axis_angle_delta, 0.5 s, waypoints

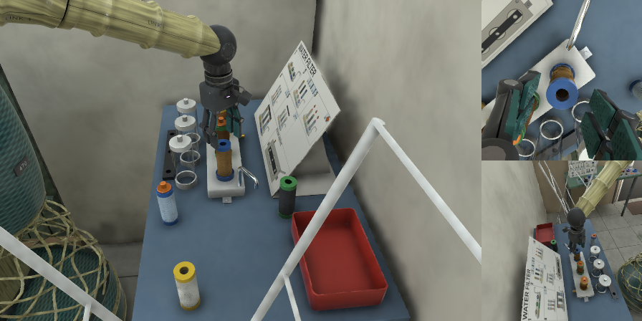R 735 64 172, 0 1 -100, -71 -71 0, 60. Camera 870 -714 721, -9 77 -63, 100 9 -3

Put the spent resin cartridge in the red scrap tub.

position: -0.1 0.0 -2.7
